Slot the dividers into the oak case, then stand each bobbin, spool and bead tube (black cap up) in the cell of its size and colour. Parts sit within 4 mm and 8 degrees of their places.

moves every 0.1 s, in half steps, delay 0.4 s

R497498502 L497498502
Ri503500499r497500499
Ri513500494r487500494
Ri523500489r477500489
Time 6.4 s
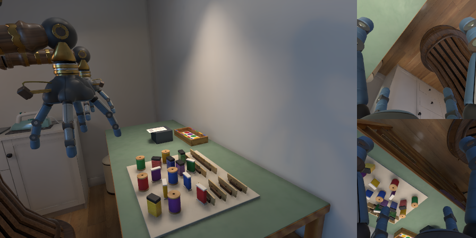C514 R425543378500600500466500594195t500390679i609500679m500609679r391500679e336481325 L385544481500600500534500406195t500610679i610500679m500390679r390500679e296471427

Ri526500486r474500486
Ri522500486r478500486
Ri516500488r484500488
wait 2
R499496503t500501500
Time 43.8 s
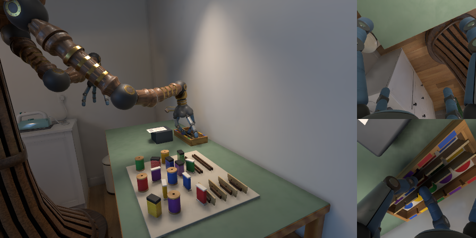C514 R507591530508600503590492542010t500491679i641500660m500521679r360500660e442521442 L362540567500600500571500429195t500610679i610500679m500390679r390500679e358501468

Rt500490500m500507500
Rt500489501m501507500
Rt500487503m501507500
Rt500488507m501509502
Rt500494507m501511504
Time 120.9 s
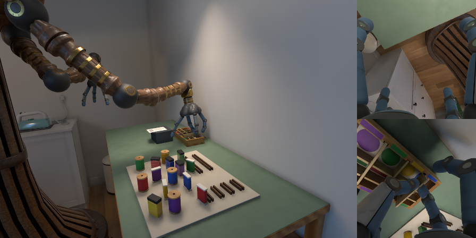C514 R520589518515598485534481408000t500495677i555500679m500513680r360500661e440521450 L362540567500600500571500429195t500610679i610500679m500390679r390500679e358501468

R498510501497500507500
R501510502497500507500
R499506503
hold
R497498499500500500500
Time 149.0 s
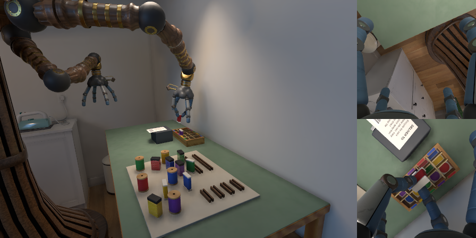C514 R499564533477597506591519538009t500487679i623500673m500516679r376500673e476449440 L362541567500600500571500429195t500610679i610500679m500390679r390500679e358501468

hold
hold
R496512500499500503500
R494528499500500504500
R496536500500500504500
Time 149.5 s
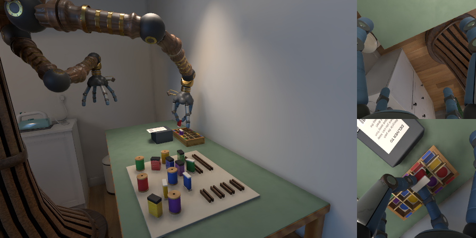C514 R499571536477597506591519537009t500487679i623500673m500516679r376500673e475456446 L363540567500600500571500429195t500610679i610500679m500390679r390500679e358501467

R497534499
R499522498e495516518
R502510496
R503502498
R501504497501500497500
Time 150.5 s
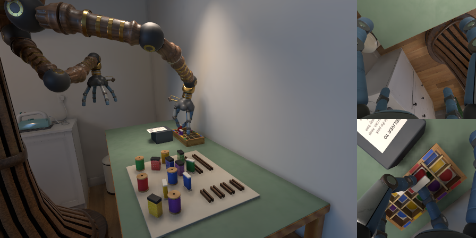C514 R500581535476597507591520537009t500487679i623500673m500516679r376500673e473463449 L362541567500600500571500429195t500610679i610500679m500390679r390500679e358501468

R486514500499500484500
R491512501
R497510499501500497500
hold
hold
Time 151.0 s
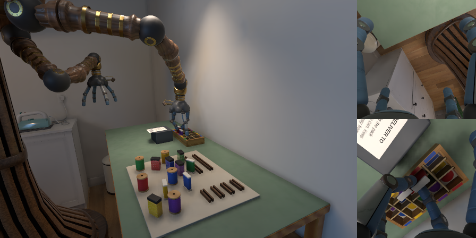C514 R496585536494600506593503537009t500487679i623500673m500516679r376500673e475457448 L362540567500600500571500429195t500610679i610500679m500390679r390500679e358501468

hold
hold
Rt500503498m500496498
Rt500501500m500499500
Rt500499500m500501500
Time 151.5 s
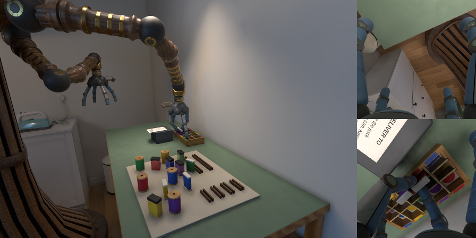C514 R496587535495600507593502537009t500487679i623500673m500516679r376500673e475458448 L363540567500600500571500429195t500610679i610500679m500390679r390500679e358501468

R497496499t500498500m500502500
Rt500498499m500502499
Rt500497500m500503500
Rt500493500i509500495m500505500r491500494
Rt500494500i516500490m500503500r485500490
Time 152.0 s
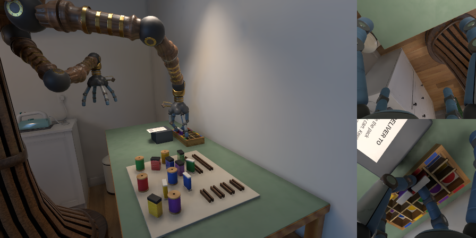C514 R496587536495600507593502537012t500486680i623500673m500517680r376500673e475458448 L362541567500600500571500429195t500610679i610500679m500390679r390500679e358501468

Ri517500488r484500489
Ri513500490r487500490
Ri508500493r492500493
Ri505500496r495500495
R496496500i503500498r497500497
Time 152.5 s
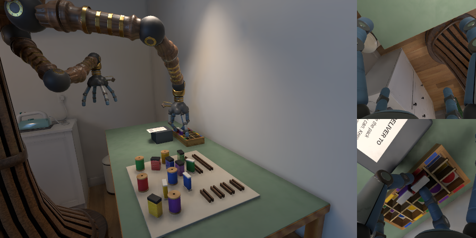C514 R496587536495600507593502537023t500479679i634500667m500522679r366500667e475458447 L363541567500600500571500429195t500610679i610500679m500390679r390500679e358501468

R496494500i502500499
R498486501
R498472501e502484499
R497458499r499500500e504474500
R496448498e505470497
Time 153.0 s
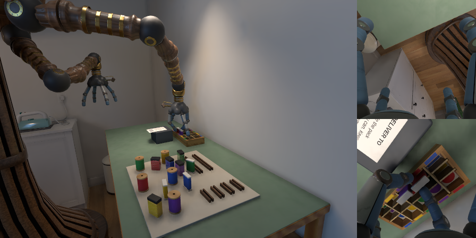C514 R496587536495600507593502538024t500478679i646500658m500522679r355500658e475458447 L363541567500600500571500429195t500610679i610500679m500390679r390500679e358501468

R498440497e504466488
R497438492e504464483
R498444471501498502500e504466466
R500454438
R502470411501498502500
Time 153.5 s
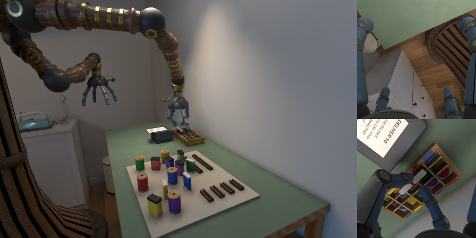C514 R496577536495600507593502537024t500478679i646500658m500522679r353500657e476451446 L363540567500600500571500429195t500610679i610500679m500390679r390500679e358501468

R503484398503498501500e497484411
R502496396503496501500e493488412 Le503498501
R502498396501496502500e488490415
R502498396501498502500e484498413
R505498397501498502500e481498415
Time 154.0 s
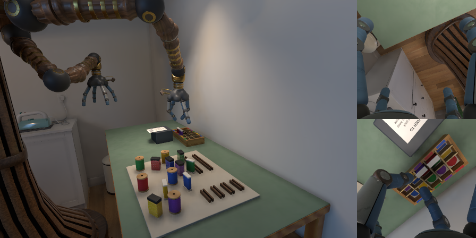C514 R497565520495600508592501539024t500478679i646500658m500522679r354500658e477441431 L362541567500600500571500429195t500610679i610500679m500390679r390500679e358501468

R504498395501498502500e478492421
R502498396501498502500e473496417
R502498396501498502500e471500421
R502498396501498502500e466496422
R500500397501496502500e465500427
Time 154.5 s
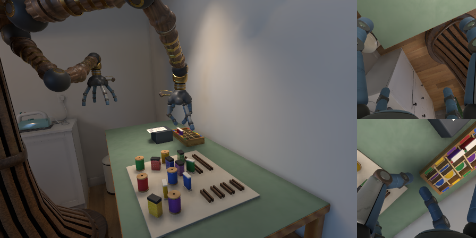C514 R499565488494599510591501542024t500478679i646500658m500522679r354500658e472435401 L362541567500600500571500429195t500610679i610500679m500390679r390500679e358501468

R505496397503496501500e462496430
R504498395
R502498396500498500500
R502498396501498502500
R502498396503498501500e454504439
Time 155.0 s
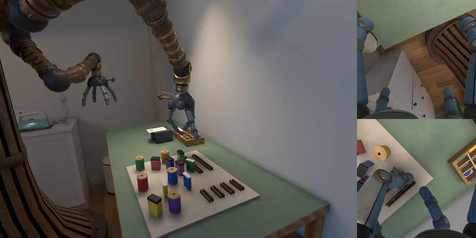C514 R501565463493599512590501544024t500478679i646500658m500522679r354500658e464434383 L363540567500600500571500429195t500610679i610500679m500390679r390500679e358501468

R503498398503498501500e455504445
R505498397500498500500e456506450
R502498396500496500500e455510453
R502498396e455510455
R503504398503498501500e458518461
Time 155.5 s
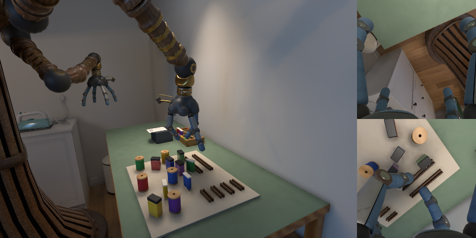C514 R503565431492599515589500547024t500478679i646500658m500522679r354500658e449434361 L362540567500600500571500429195t500610679i610500679m500390679r390500679e359501468

R504514400503498501500e465530468
R502532418e478538481
R499554451e495548496
R499558479e506550506
R500546496e512536511
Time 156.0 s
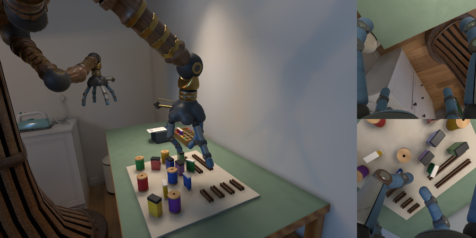C514 R504567402491598517587500549024t500478679i646500658m500522679r354500658e436437348 L362540567500600500571500429195t500610679i610500679m500390679r390500679e358501468

R497530499
R496510500
hold
hold
R498498501500498500500
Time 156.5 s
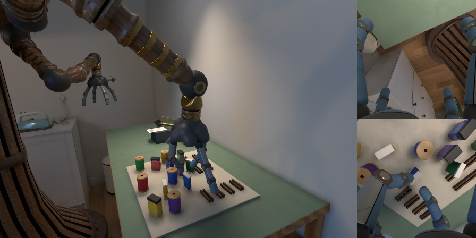C514 R505579395490598517587500549024t500478679i646500658m500522679r354500658e435446348 L363541567500600500571500429195t500610679i610500679m500390679r390500679e359501468

hold
hold
R496508500
R496518500
R498524501
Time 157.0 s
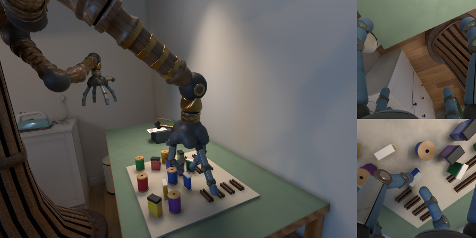C514 R505580395490598516587500550024t500478679i646500658m500522679r354500658e436447348 L362541567500600500571500429195t500610679i610500679m500390679r390500679e358501468

R498524501
R496522500
R497518499
hold
hold
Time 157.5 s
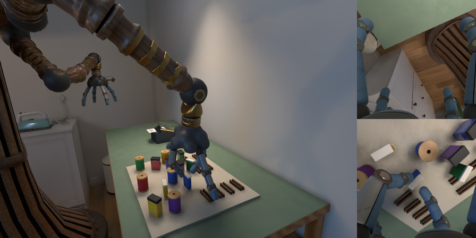C514 R505585396490598516587500550024t500478679i646500658m500522679r354500658e436451349 L362540567500600500571500429195t500610679i610500679m500390679r390500679e358501468

hold
hold
R497498499t500503500m500497500
Rt500505500m500495500
Rt500505500
Rt500505500m500495500
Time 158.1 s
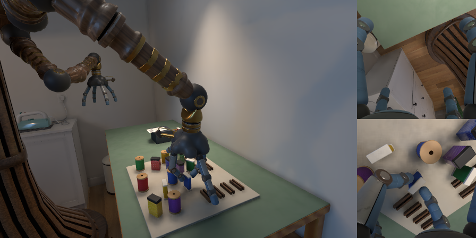C514 R505588395491598516587500550023t500478679i646500658m500522679r354500658e437453350 L362541567500600500571500429195t500610679i610500679m500390679r390500679e358501468

Rt500505500m500495500
Rt500505500m500495500
Rt500502499m500497499
Rt500504497i498500502m500493496r502500502
R497496502t500505496i494500505m500492494r506500505
R498482501t500507497i492500507m500491495r508500507e504488502
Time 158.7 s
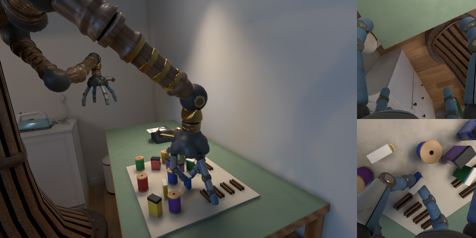C514 R505588395490598516587500550012t500485679i646500658m500516679r354500658e437454350 L362541567500600500571500429195t500610679i610500679m500390679r390500679e358501468

R497464499i492500507m500492496r508500507
R497450499i492500506r507500506
R497442499
R497438499e496466493
R498438501t500505497i496500503e493464493
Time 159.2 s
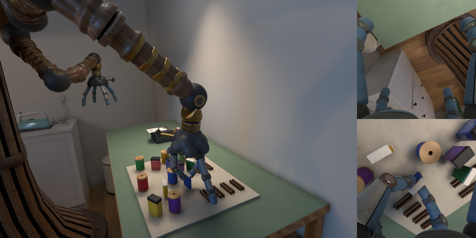C514 R505587396490598516587500550009t500486679i641500662m500515679r359500662e437452350 L363540567500600500571500429195t500610679i610500679m500390679r390500679e358501468

R498436504e495460496
R497436509502494499500e496460498
R495446532501482494500i499500500
R491462553499470491500i501500499
R490480566499464491500
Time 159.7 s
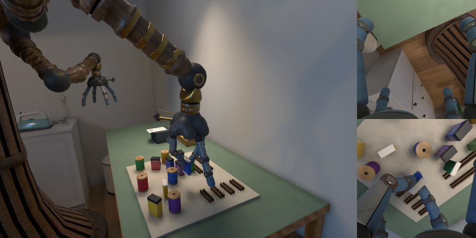C514 R505570396491598516587500550009t500486679i632500669m500516679r368500669e434439346 L363541567500600500571500429195t500610679i610500679m500390679r390500679e359501468

R492490569499464491500i497500501
R491496568499464491500e532498527
R490498566497464492500
R488498567497464492500i496500502
R490496569498464489500
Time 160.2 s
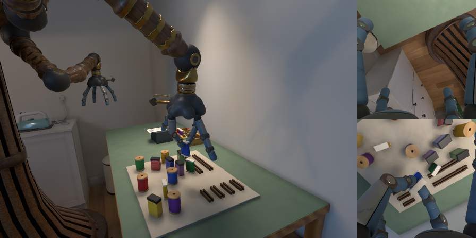C514 R503560406493599514575496566009t500486679i631500669m500515679r368500669e435432348 L362541567500600500571500429195t500610679i610500679m500390679r390500679e358501468

R491496568498464489500e534500535
R490498566497464492500e538498540
R490498566496462493500
R490498569496462493500
R490498569496464493500
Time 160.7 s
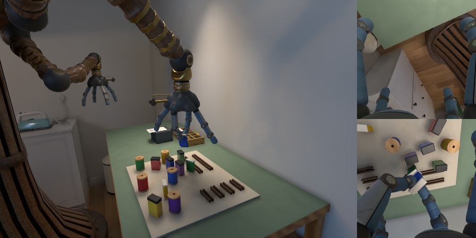C514 R502560424498599510547492588009t500486679i625500672m500515679r368500669e443430355 L363541567500600500571500429195t500610679i610500679m500390679r390500679e358501468

R490496566495464492500
R490496566495464492500e537498550
R488498567496464493500e536498553
R488498567494464494500e536502555
R490498566494464494500e534504557
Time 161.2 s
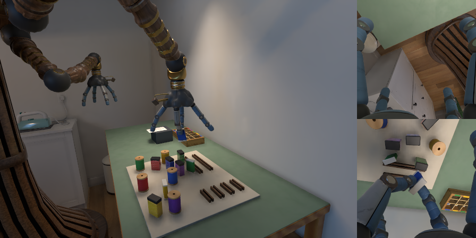C514 R500560443501600506513494599009t500486679i624500673m500515679r368500669e453429366 L363541567500600500571500429195t500610679i610500679m500390679r390500679e358501468

R491496568494464494500e534500564
R491498568494462494500
R488498567492462495500
R490496566492464495500
R490498566492464495500
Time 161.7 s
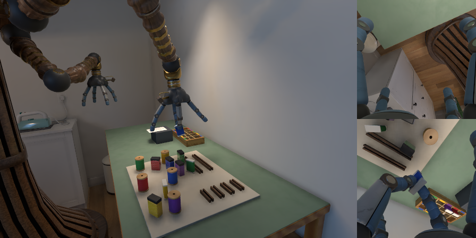C514 R498560461506600502477499597009t500486679i624500673m500515679r368500669e462428381 L362541567500600500571500429195t500610679i610500679m500390679r390500679e358501468

R490498566492464495500e525500572
R490498569492464495500
R490496569492464495500
R490496566491464497500
R490496566491464497500
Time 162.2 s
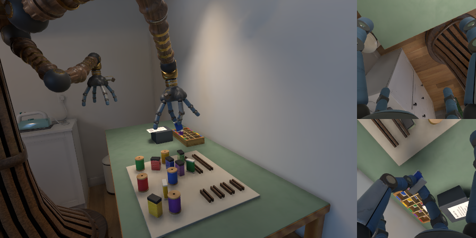C514 R496560480511599498444508583009t500486679i624500673m500515679r368500669e470429399 L363540567500600500571500429195t500610679i610500679m500390679r390500679e358501468

R490498569491464497500e512502581
R491498568489464498500
R490498566489464498500
R490498566489464498500
R488498567490464499500
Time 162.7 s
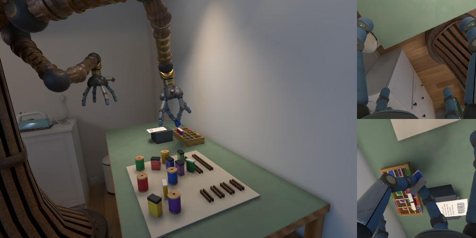C514 R494560498515599494420516557009t500486679i624500673m500515679r368500669e475429418 L363541567500600500571500429195t500610679i610500679m500390679r390500679e358501468

R490496566490464499500e498510578
R491496568489464498500e494506580
R491496568489464498500e492510576
R488498567488466500500e489514576
R490498566488466500500
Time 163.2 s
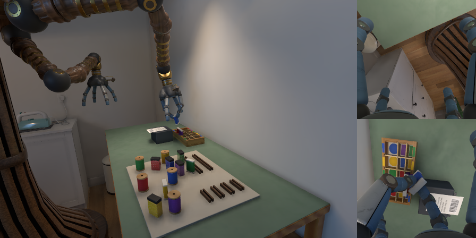C514 R492560519519597489405521521009t500486679i624500673m500515679r368500669e476430444 L363541567500600500571500429195t500610679i610500679m500390679r390500679e358501468

R490500566487464499500
R489506564487466499500
R491524556488470500500
R493542545491476501500
R495546525497486499500
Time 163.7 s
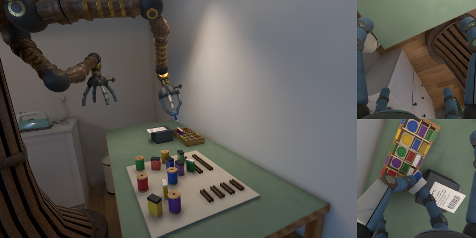C514 R490560537524596485404522485009t500486679i624500673m500515679r368500669e473433464 L362541567500600500571500429195t500610679i610500679m500390679r390500679e358501467

R497538507501496497500
R498520497
R496504498500500500500
hold
hold
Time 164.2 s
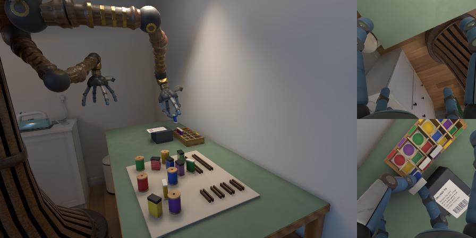C514 R489569549527595483409519462009t500486679i624500673m500515679r368500669e469443476 L363541567500600500571500429195t500610679i610500679m500390679r390500679e358501467

R497514502
R498530504500498500500
R498536501
R498532501
R496522500e496532505
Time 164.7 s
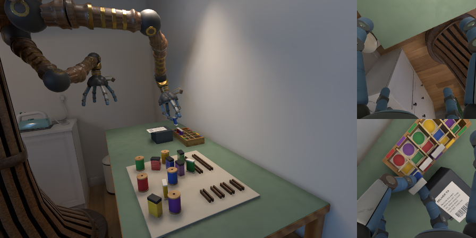C514 R489571549527595483409519462009t500486679i624500673m500515679r368500669e469444476 L362540567500600500571500429195t500610679i610500679m500390679r390500679e358501467

R492508503e498526497
R491504501e500528496
R493504500e499526498
R497506499500500504500e499522498
R504504500501500509500e500520496
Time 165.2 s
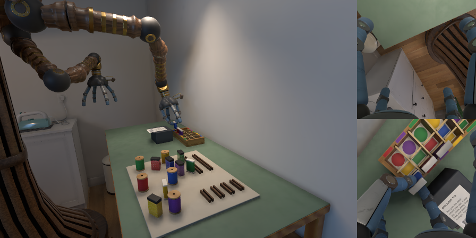C514 R489579549527595482410518462009t500486679i624500673m500515679r368500669e468451477 L363541567500600500571500429195t500610679i610500679m500390679r390500679e358501467

R512510497500500519500
R516512499501500523500
R513516499500500522500
R507516500501500516500
R500514500
